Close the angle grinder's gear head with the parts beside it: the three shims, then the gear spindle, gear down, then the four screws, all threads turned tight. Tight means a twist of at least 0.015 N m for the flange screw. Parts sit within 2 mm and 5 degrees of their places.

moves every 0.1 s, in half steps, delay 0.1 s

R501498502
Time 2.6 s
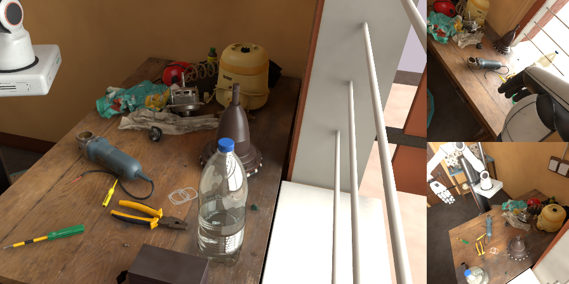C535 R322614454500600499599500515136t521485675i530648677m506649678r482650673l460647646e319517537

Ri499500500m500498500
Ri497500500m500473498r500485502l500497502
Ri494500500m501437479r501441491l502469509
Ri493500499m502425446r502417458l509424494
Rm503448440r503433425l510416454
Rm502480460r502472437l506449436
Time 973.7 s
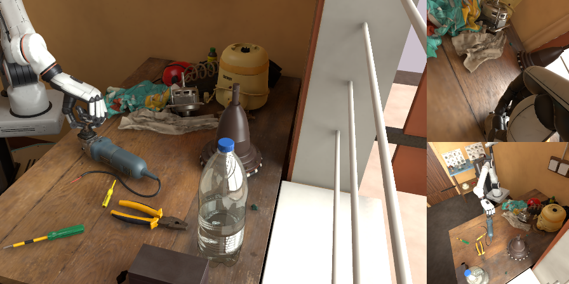C535 R407672512502596472600500508000t524556655i526578656m509562604r486557592l470555583e319585607

R500500502498548500500m500500495r500500496l501501496
R501498502498536500500m500500495r500500496l501501496
R501498502498518500500m500500496r500501496
Rm500500496r500501496l500501497
Rm500500496r500501496l500501497
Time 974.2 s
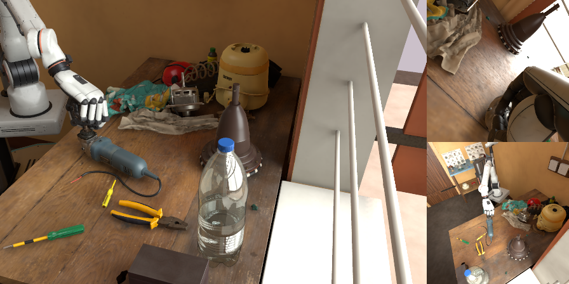C535 R406672512493596473597500477000t524556654i526577656m509562596r486557586l470557577e317584612

Rm500500496r500501496l500501497
Rm500501496r499501497l500501497
Rt501503499i501497499m500500499r500500499l500500499
Rt500501500i500499500m500500502r500499502l500499502
R498498501500490500500t500499500i500501500
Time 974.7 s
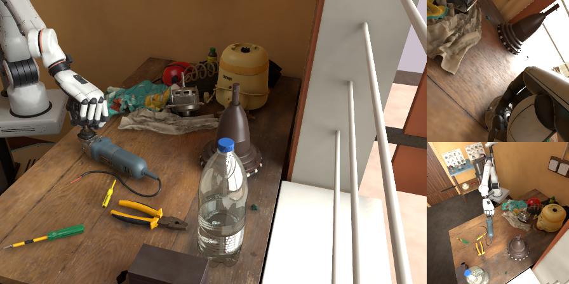C535 R406672512494596472597500477000t524556654i526577656m509562591r486558582l469558573e317584612

R498500501500470500500t500498500m500500502
R498500501500458500500i500501500
R498500501500452500500i500501500m500500503r500499503l501500502
R498498500500450500500r500501505l500500504
R498500500502450499500m500500503r500500505l500500504
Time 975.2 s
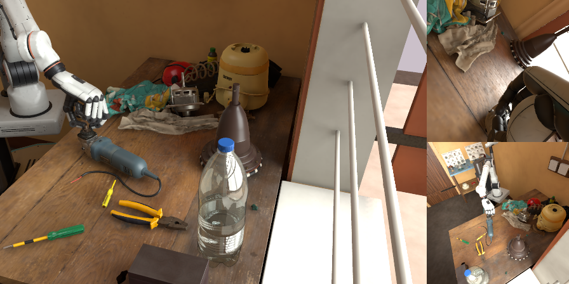C535 R407672512503595470599501510000t524554654i526579656m509562595r486556586l470557577e319585606

R498500500502458499500i499501500m500500503r499501505l500500504
R500500500502478500500m500500503r500500503
Rm500500503r500500503l500500502
Rm499500503r500500503l500500502
Rm499500503
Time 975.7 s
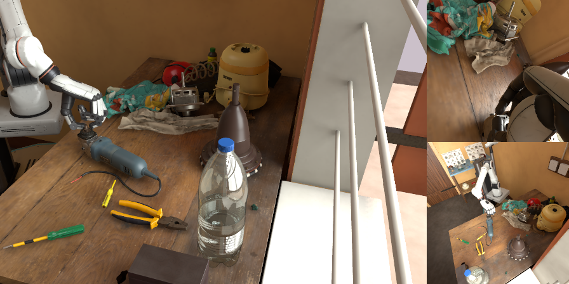C535 R407672512510596472594500534000t524554654i526581656m509561599r486557592l469557582e321587601

Rt500504500i500496500m500501506l501499502
R498498501502502500500
R500498502502510500500t500504500i501495500l501499501
R502498500500528500500t500500499i500499500
R502500500498544500500t501502498i501498498m499500498r500500498l500500499
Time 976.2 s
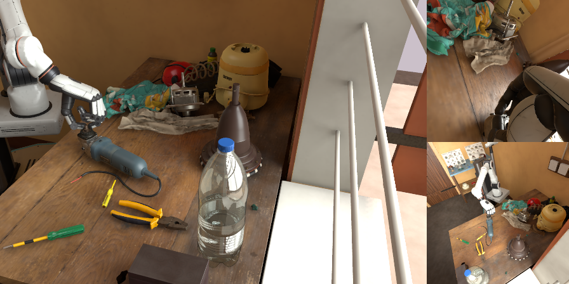C535 R407672512508596473596500528000t524556655i526578657m509562605r486557594l470556584e321586603

R500500502498550500500t501505497i501496497m500499495r500500496l500500496
R500498502498550500500r500500496l501501496
R500498502498548501500i500495498m500500495r500500496l501501496
R500498500496542501500m500500495r500500496l501501497
R500498500496524499500m500500496r500500496l501501497
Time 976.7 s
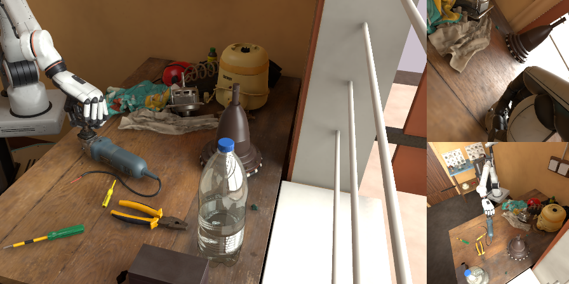C535 R406672512494596473599501483000t524556654i526577656m509562599r486557589l470557579e317584611

R500498502498508500500t502506497m500500496r500501496l500501497
Rm500500496r500501496l500501497
Rm500500496r500501496l500501497
Rm500501496r499501496l500501497
hold
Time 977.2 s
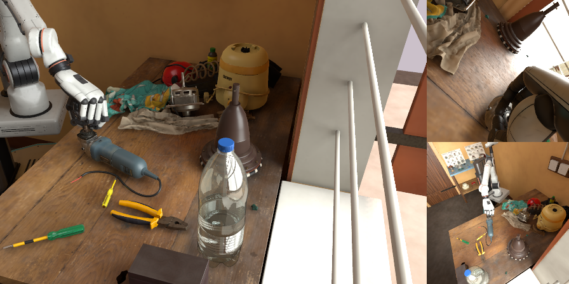C535 R406672512493596472597500476000t524556655i526577656m509562592r486558582l470559574e317584612

Rt501505498i501496498r500501499
Rt500501499i500499499m500499501r500500501l500500501
R500500502500494500500t500499500i500501500m500499502
R498500501500476500500t500498500i500502500
R498500501500460500500r500500501
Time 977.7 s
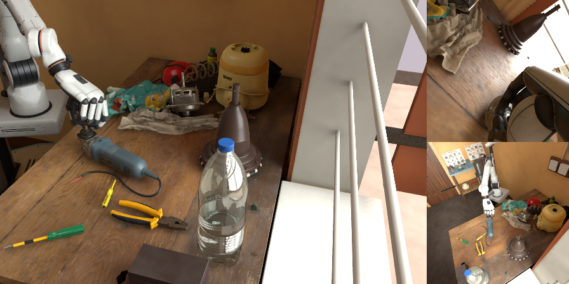C535 R406672512495596471599501484000t524555654i526578656m509562592r486558582l469559574e317584611

R498500500500452498500i500502500m500500502r500500502l501499501
R500498502502450499500m500500506r500499503l500499502
R498498500502452499500m500500508l501498506
R498500500502456499500m500500507r500499503l500499505
R500500500502474500500m499500506r500500503l500500504
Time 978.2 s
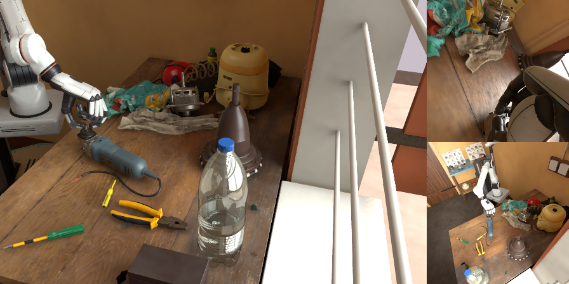C535 R407672512509595472596500529000t524554655i526580656m509561600r486557586l469557579e320586603

R500500500502492500500r500500503l500500502
Rm500500503r500500503l501500502
Rm500501502r500500503l501500502
Rt501503500i500497500m500501502r500500505l501498503
R498498501500502500500t500505500i500495500
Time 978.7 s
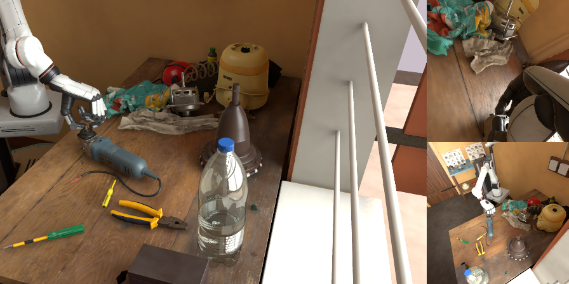C535 R407672512509596473595500532000t524554655i526580657m509562605r486557591l470556583e321586601

R500498502500508500500
R501500502500524500500t500500499i500500499
R502500500500540500500t500502498i500498498m500500499r500500499l500500499
R502500500498546501500t501504497i501496497m500499495r500500496l501501496
R500498502498550501500t501505498i501495498
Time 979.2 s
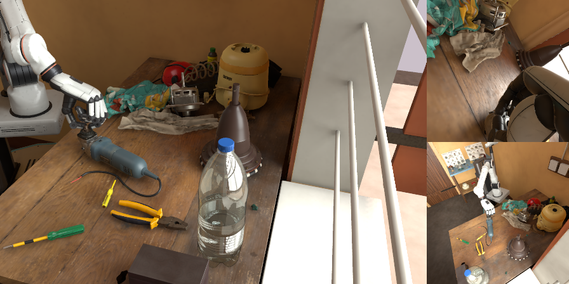C535 R406672512501596472600500506000t524555654i526578656m509562603r486557592l470555583e319585607

R500498502498548500500m500500495r500500496l501501496
R501498502498544500500m500500495r500500496l501501496
R501498502498526500500r500500496
Rt502506497m500500496r500501496l500501497
Ri501495497m500500496r500501496l500501497
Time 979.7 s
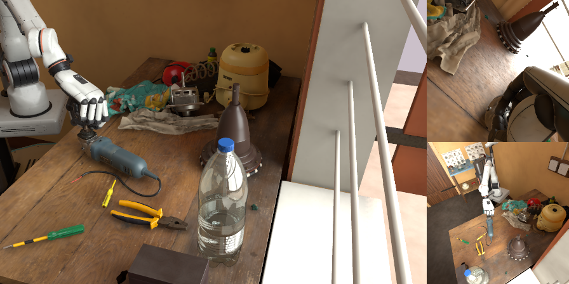C535 R406672512493596473597500475000t524556655i527577656m509561596r486557585l470557577e317584612

R500498500498500501500
Rt501506497m500501496r499501497l500501497
hold
Rt500505498i500496498
R500500502t500502499i500499499m500499501r500500501l500500501
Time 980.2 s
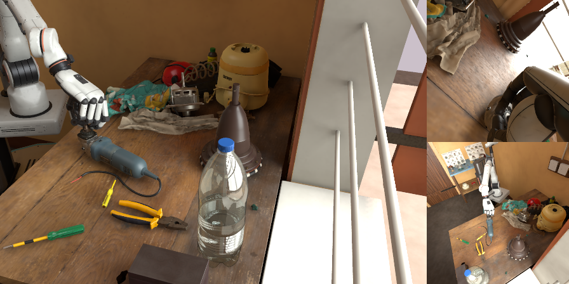C535 R406672512492596472597501475000t525556655i526577656m509562590r486558581l469559573e317584612

R500500502500494500500t500499500i500501500m500499502l501499502
R497500503500478500500t500498500
R498500501500462500500i500502500m500500501
R498500501502454499500i500501500
R498500501502452499500i500501500m500500503r500499503l500499502
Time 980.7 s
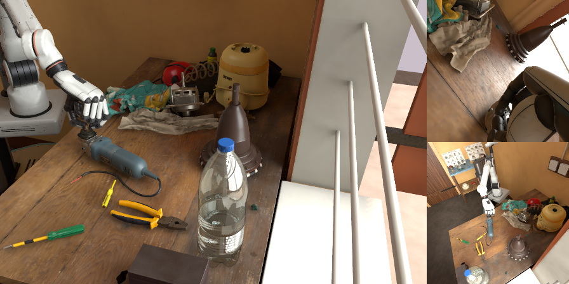C535 R406672513499596471600501500000t525554655i526579656m509561592r486558582l470558575e318585609

R498498500502450499500m500500508
R498498500502452499500m500500509r500501506l500499502
R500500500502470499500r500501506l500500502
R500500500502490500500m500500503l500500502
Rm500500503r500500503l500500502
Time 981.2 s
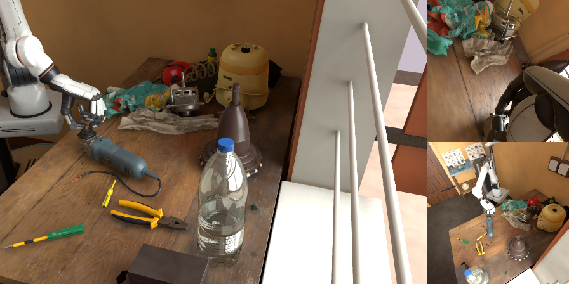C535 R407672513510596472595500533000t525554655i526580656m509561602r486558590l469557578e321586601

Rm499501503r500500503l501500502
Rt500502500i500498500r500499503l501499506
Rt500505500i500496500l501499505
R500500502500504500500i500496500m500500501
R500500502500522500500t500500499i500498500
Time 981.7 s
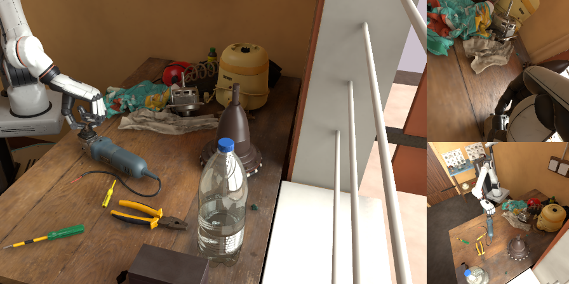C535 R407672512509596473595500531000t525556655i526578657m509562605r486557594l470555585e321586602

R502500500500540500500t500501498i500498498m500500499r500500499l500500499
R502500500498548500500t501504497i501496497m500500496r500500496l500500497
R500500500498550501500t501506497i501495497m500500495l501501496
R500498502498548501500m500500495r500500496l501501496
R500498502498546500500t501506498m500500495r500500496l501501496
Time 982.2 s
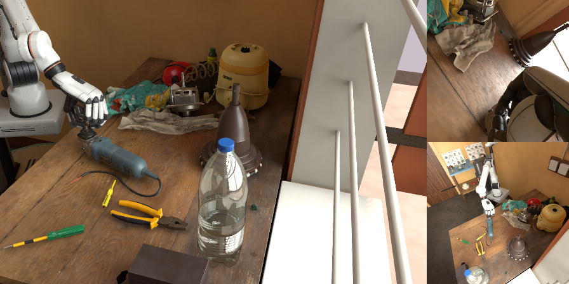C535 R406672512496596472599501489000t524556654i527577656m509562600r486557590l470556580e318585610

R500498502496532499500m500500496r500500496l501501497
R500498502m500500496r499501496l500501497
Rm500500496r499501496l500501497
Rm500500496r500501496l500501497
Rt501505498i500496498
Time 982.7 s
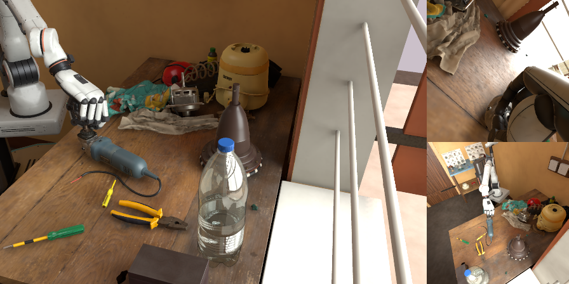C535 R406672512493596472597500475000t524556655i527577656m509562593r486558583l470558575e316584612

Rt500502499i500498499m500501500r500501500l501500500
R500498500500498500500t500499500i501500500m500500502r500500502l500499502
R498500501500484500500i500501500
R498500501500464500500t500498500i500502500l500500501
R498500501502454500500
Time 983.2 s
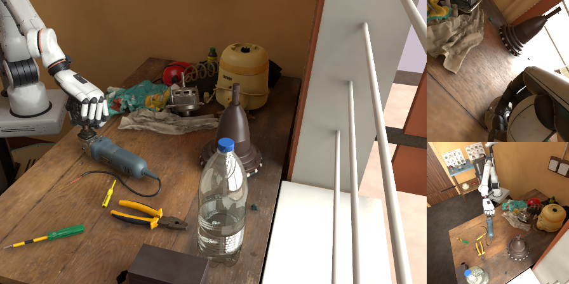C535 R406672512496596471599500488000t524555655i526579656m509562594r486558584l469558576e317584611

R498500500502450499500m500500502r500499502l500500501
R498498500502450499500m500500503r500499505l500499502
R498500501502450499500i499501500m500500503r500499506
R500500502502462499500m500500503r499501505l500500502
R500500500502482500500m500500503r500500503l500500502
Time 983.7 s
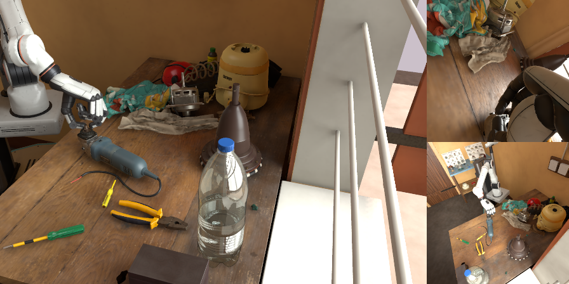C535 R407672513510595472595500532000t524554655i526580656m509562597r486557590l469557579e321586602

Rm500500503r500500503l500500502
Rm500500503l500500502
Rm500500506l501499505
Rt501505500i501495500
R500498502500502500500
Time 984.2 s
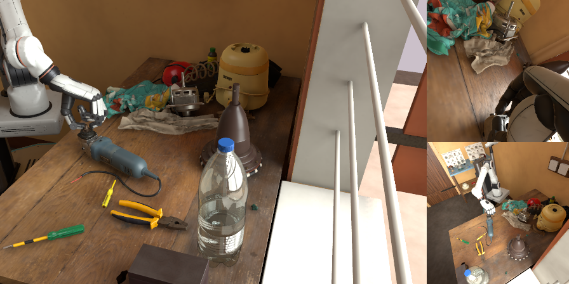C535 R407672512510596473594500533000t524555655i526580657m509561604r486557593l470556584e321587601

R500498502500516500500i500495500
R502500500500536500500t500500499i500499499
R502500500500548500500t500502498i500497498m500501498r500501498l501500498
R500500500498552500500t501505497i501495497m500500495r500500496l501500496
R500500502498550501500t501506497r500500496
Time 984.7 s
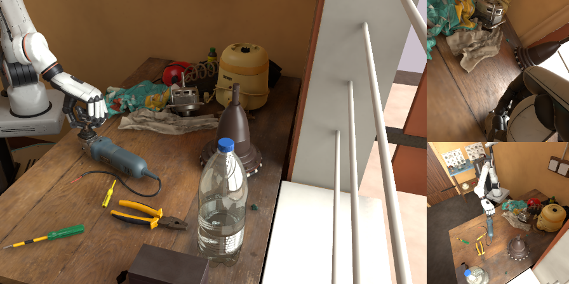C535 R407672512500596472600500501000t524555655i526577656m509562602r486557591l470556583e318585608

R500500502498546501500m500500495r500500496l501501496
R500500500496538499500m500500496r500500496l501501496
R500498500496520499500m500500496r499500496
Rt501506497m500500496r499501496l500501497
Rm500500496r500501496l500501497
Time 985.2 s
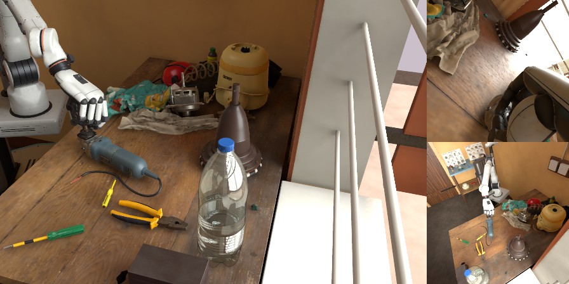C535 R406672512492596473597500474000t524556655i526577656m510562595r486557585l470557577e317584612

Rm500500496r500501496l500501497
Rt501504498i501497498m500500499r500500499l500500499
R500500502500498500500t500501500i500499500m500500502r500500502l500499502
R500500502500490500500t500499500i500501500
R498500501500474500500t500498500i500502500
